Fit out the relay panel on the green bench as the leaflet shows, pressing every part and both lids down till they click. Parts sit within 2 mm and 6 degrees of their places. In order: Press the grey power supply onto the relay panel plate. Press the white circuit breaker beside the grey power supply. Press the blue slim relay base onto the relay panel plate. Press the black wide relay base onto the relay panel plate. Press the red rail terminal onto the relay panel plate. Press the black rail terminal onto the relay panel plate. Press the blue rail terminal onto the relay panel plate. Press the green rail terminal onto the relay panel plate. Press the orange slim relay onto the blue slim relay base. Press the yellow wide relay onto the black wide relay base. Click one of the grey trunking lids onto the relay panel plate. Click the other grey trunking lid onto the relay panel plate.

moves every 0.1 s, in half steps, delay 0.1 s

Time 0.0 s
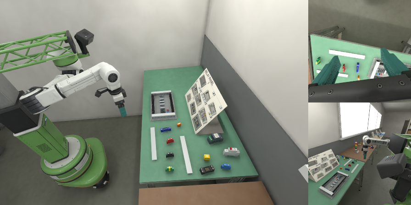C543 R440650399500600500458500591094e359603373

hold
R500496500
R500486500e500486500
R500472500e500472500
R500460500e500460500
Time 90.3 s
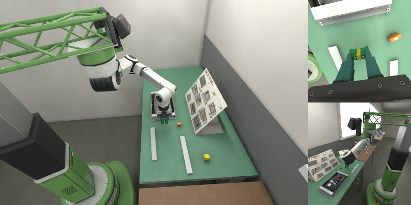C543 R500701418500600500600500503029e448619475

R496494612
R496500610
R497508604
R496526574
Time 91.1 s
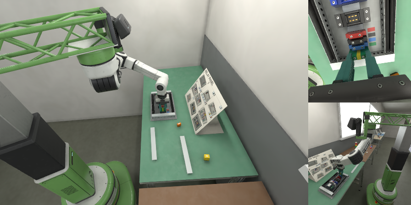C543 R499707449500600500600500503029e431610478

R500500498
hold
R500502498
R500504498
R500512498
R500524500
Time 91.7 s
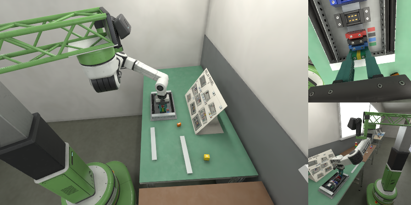C543 R499708449500600500600500503029e431611477

R500530500
R500532502
R500528500
hold
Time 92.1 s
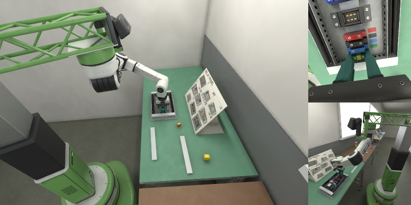C543 R499712449500600500600500503029e432614477

R498512500
R498500502
R498494502
hold
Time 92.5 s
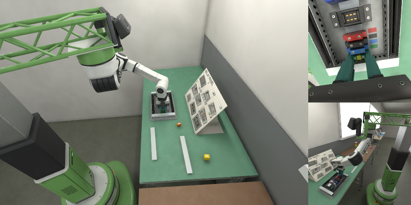C543 R499713449500600500600500503029e432614477

R500494500
hold
hold
R500494500500500500510
R500494500500500500509
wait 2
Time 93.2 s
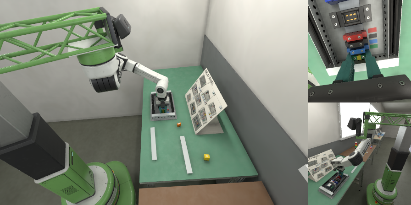C543 R499712449500600500600500503035e431614477

R498498500
hold
R502488498
R508464492e510476506
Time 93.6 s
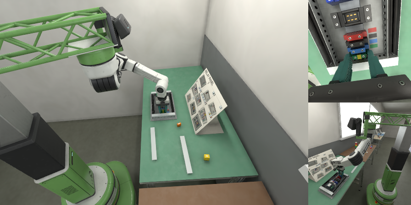C543 R499712449500600500600500503038e431614477

R525452473500494500503e528476507
R548460446500482500500
R564478426500474500500
R573494418500472500500
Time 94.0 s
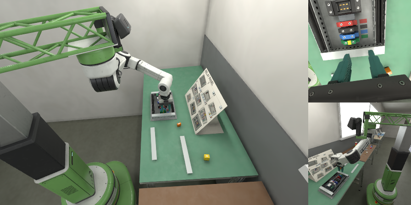C543 R508703439500600500599500514041e441613477

R573506418500474500500
R573516418500478500500
R562522430500480500500
R546530448500482500500
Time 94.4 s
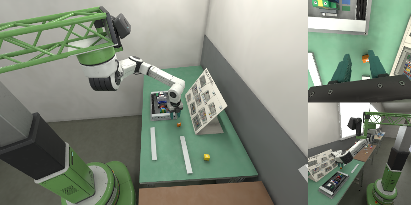C543 R521705424500600500596500529041e456620473

R525526471500488500500e537522481
R510514486
R502502498
hold
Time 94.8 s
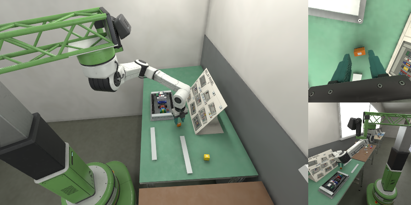C543 R526710418500600500593500536041e465625468

hold
R500516500
R500534500500498500500
R500542500500496500500
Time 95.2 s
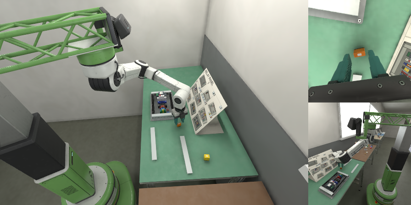C543 R526713418500600500593501536041e465627468

R500538502
R500524500
hold
hold
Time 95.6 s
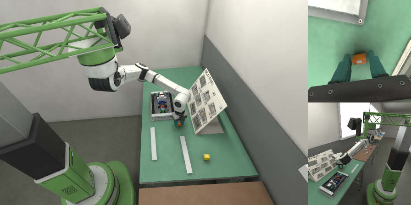C543 R526719419500600500593500537041e465630466

R498498500500498500460
hold
R500500500
hold
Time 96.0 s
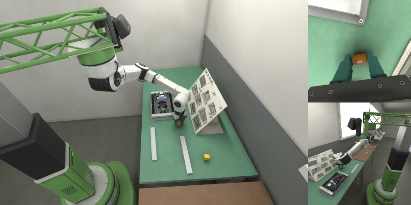C543 R526718419500600500592500538032e465630466

hold
hold
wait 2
R498478504
R494456514500502498500
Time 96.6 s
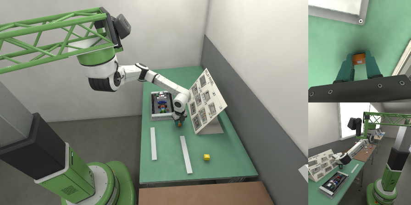C543 R526718419500600500592501538028e465631466

R483446539500508500500
R470448561500512500500
R463462581500514500500
R459476589500514500500e433454528
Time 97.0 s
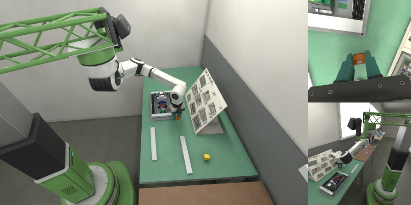C543 R521707428501600500595500533028e458623471

R457486591500516502500e433456524
R455488593500516500500e433462518
R455490593500516500500
R457488593500516500500
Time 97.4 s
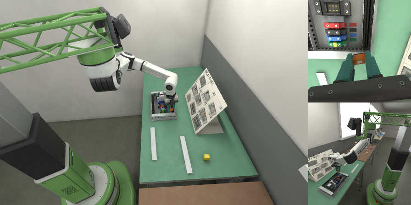C543 R511704450500600500598500520028e440613477

R457488593500516500500
R457490595502514500500
R457498591500516500500e452478500
R459508585500516500500
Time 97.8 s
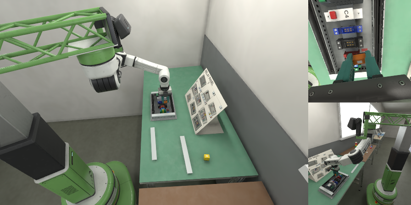C543 R502703470500600500600500508028e428608478

R470524563500510500500
R483534535500506500500
R494526514
hold
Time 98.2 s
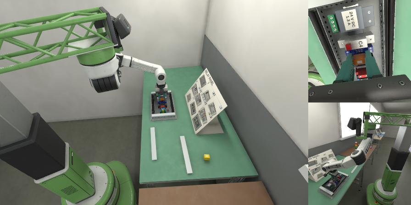C543 R498708479500600499600500503028e425609477

hold
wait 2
R500502500
R500508500
R500516500
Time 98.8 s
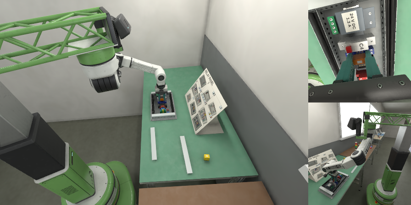C543 R498709480500600500600500503028e425610477

R500520500
R500522500
R500520500
R498522500
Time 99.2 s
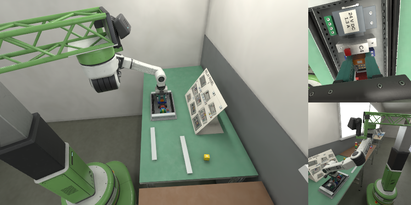C543 R498711479500600499600500503028e426612476

R500518500
R500508500
R500498500
R500496500
hold
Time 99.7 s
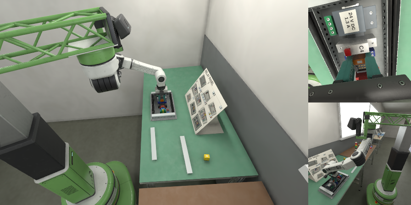C543 R498711479500600500600500503028e426613476

R500496500
hold
hold
R500496500500500500510
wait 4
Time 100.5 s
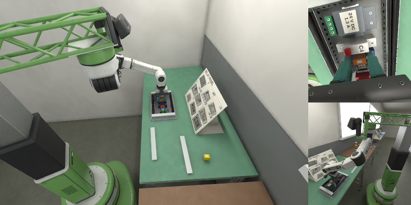C543 R498711480500600500600500503038e426612476

hold
R500486498
R502460494e494472506
R513448472e506460510
R530454439500502500500
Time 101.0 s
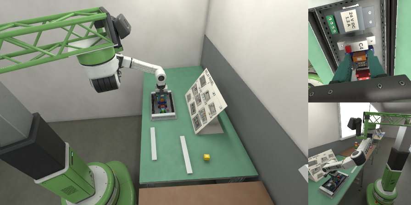C543 R498706479500600500600500503038e425607478

R545472411500504500503
R549488400
R549500396500504500500
R549502396
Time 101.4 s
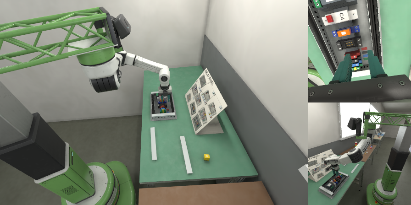C543 R506701463500600500600500501038e433607478

R551502396500504500500e580520493
R552502396e586518489
R552502396500504500500e591520483
R549500398e589524477
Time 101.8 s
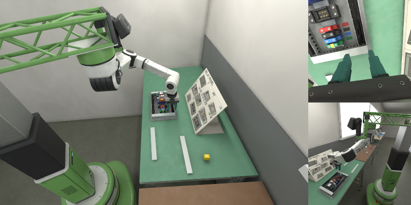C543 R517701441500600500600500499041e449611477

R549500398500504500500e589526471
R550502396e593526463
R552502396500504500500e593524457
R551502398e592522451
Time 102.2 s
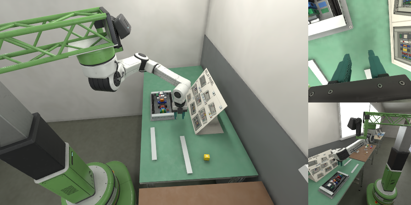C543 R527702419500600500600500496041e469616471

R549500398500504500500
R550502396
R551502396498504498500
R551502396498504498500
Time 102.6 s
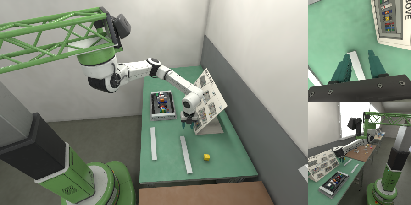C543 R538702397499600500600501494041e488621459

R550500396500504500500e579510421
R550500396e577504415
R549502398500504498500e569504412
R549504398e561506408
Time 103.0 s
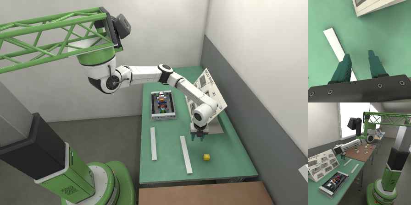C543 R550702372499600500600501491041e508624437

R543512411
R532524435500502500500
R519526465
R508514486
